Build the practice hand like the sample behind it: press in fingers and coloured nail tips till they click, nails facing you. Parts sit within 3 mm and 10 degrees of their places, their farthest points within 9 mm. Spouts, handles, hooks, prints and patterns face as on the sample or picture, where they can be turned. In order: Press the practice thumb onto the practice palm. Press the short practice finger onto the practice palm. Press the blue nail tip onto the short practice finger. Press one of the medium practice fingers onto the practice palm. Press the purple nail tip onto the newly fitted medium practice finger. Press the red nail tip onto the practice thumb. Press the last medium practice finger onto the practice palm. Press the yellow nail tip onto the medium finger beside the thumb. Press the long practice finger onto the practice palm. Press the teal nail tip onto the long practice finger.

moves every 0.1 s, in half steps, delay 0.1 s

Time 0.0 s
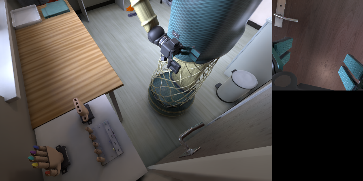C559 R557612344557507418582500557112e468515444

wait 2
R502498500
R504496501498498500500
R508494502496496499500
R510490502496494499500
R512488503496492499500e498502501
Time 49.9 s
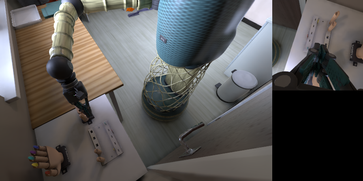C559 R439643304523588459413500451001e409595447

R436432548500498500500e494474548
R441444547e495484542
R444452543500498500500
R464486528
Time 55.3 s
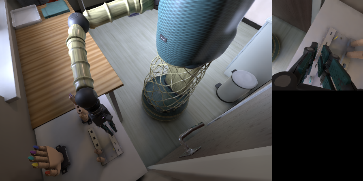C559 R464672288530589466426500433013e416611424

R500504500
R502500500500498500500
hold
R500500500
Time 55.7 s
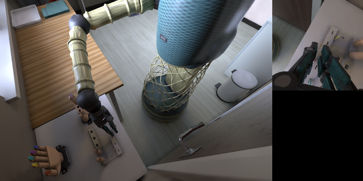C559 R464674288531589466426500432013e417612424

hold
hold
R500500502
hold
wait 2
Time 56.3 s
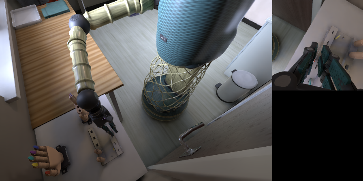C559 R464674288531589466427500432013e417613424

R500508500500502500500
R500518500
R502522500
R502520499
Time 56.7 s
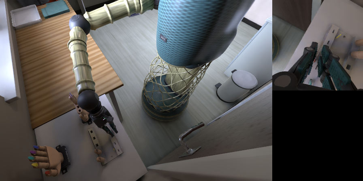C559 R464677288531589466426500433013e417613424

R500512500
hold
R500500500
R500500498500500500487
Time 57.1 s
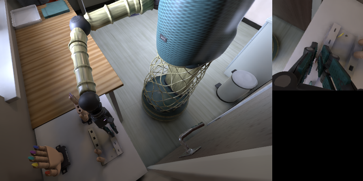C559 R464679288531589466426500433013e417614424

hold
hold
hold
hold
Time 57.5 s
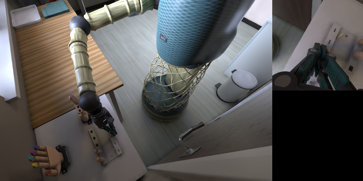C559 R464679288531589466426500433001e417614424

hold
R500482500e499498504
R500462502
R495442503
R489424503500502500500e492460508
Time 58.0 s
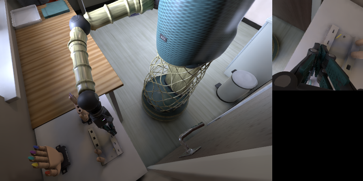C559 R464675288531589466426500433001e417613424

R472416512500506500500e489462520
R454418519500508500500e485460533
R436424525500510500500e484460539
R427434529500512500500e483464543
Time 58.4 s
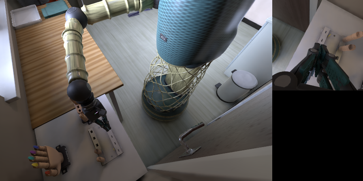C559 R458658291529589464423499436001e414604429

R420442529500514500500e482470545
R418446531500514498500e487474544
R420462531500514500500e489476545
R429488529502512500500e488492538
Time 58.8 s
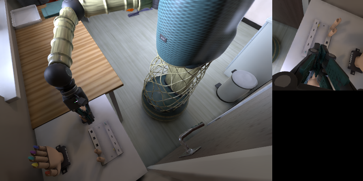C559 R440644297526589461417500444001e411596439

R454506517500508500500e494506523
R482522506
R498520500
hold
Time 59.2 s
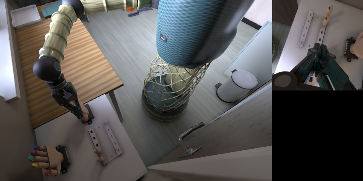C559 R430644302523589460414500449001e409597444

hold
hold
R500504498502500500500
R497510497
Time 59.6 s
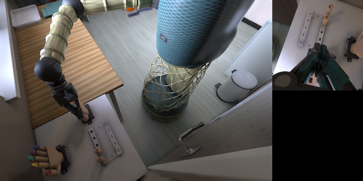C559 R430646301523589460414499449001e409597445

R499512498
R500512500
R500514500
R500518498
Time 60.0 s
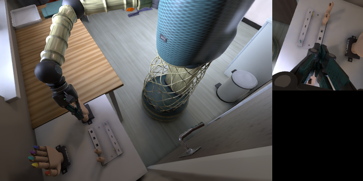C559 R429647301523589461414500449001e409597444

R500522498
R502520499
R502522499
hold
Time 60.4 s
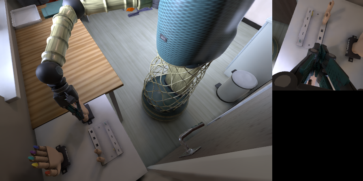C559 R429649301522589461414499449001e409598444

hold
R500512498e500514498
R500504500
R500502500
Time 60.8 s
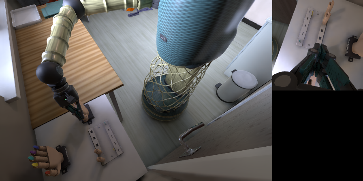C559 R429649301523589461414499449001e409598444

R500500500
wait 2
R500500500500500500510
R502500500500500500507
hold
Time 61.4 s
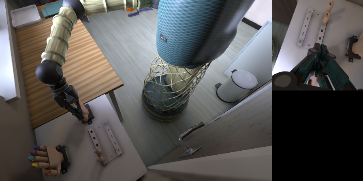C559 R429649301523589461414500449003e409598444

R500498498
hold
hold
hold
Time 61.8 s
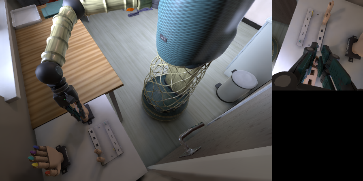C559 R429649301523589461414500449013e409598444

R502486500
R503472497500500502503
R512470478e503492478
R523480456499500498507e508502459
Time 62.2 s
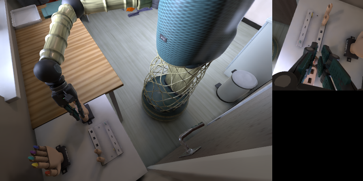C559 R430645300522589460414499449016e409596444

R533500434497498497500e515504442
R539512421495498497504e521508427
R543522418495500497500
R542530418494500499503e527522426
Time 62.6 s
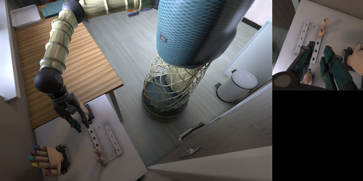C559 R437645285525588459414500448024e413597431

R539536419494500499500e530532431
R538542423495500497503e531534434
R536544433494500499500e529534443
R531546444
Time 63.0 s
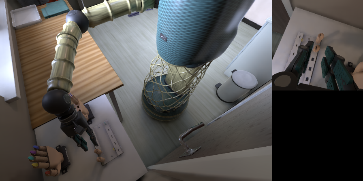C559 R446653268527586456415500448031e420603415

R517536465496502499500
R506530485
R500518498
hold
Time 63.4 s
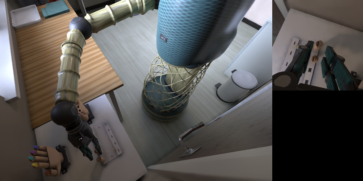C559 R449661262528585454414500448031e424608408

hold
hold
R498510501
R498520501
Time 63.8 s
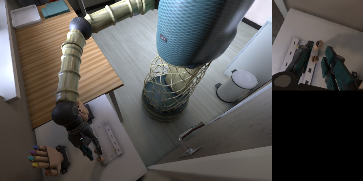C559 R449661262527584454414500448031e424608408

R500526500e502520500
R500526500e502520499
R500524500e502514500
R500518500e501512502
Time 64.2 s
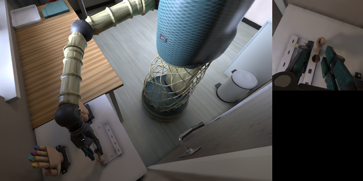C559 R449667262527585454414500449031e424611408

R502512500
R500506500
hold
R502500500500498500469
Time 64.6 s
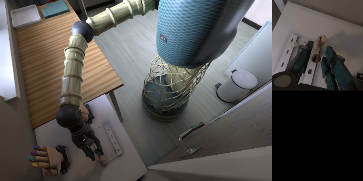C559 R449669262527584454414500449031e424613408

hold
hold
hold
hold
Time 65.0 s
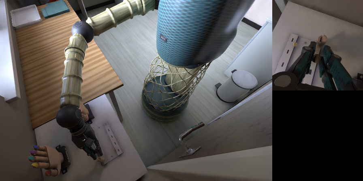C559 R449669262528584454415500448019e424613408

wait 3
R500482500
R500462500
R497438505e493464504
R493424513e489460512
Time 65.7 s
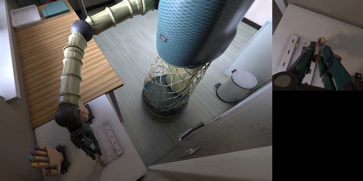C559 R449665262528584454415500448019e424611408

R484416529e482462529
R478416544e477460542
R472420555e472460553
R468428562500498500500
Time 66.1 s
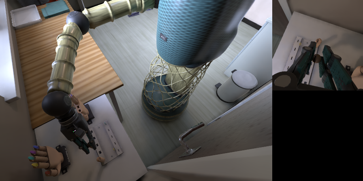C559 R446648268527584454415499448019e420602415

R464434569e472474563
R460434575502496499500
R459450580e476480570
R454462583e478488579
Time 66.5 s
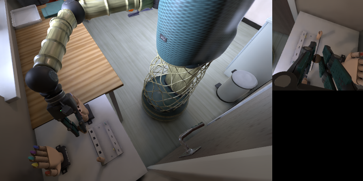C559 R439634281528584454415499447019e414594429

R453474587500498500500e478496587
R453484587e481502584
R461508573e486506571
R472540555e491524553
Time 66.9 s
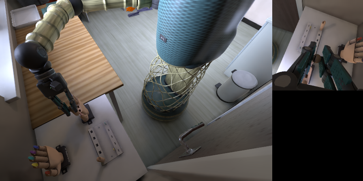C559 R427626302528584454416499446019e409593447

R482544529
R496534509500498500500
R501520502
hold
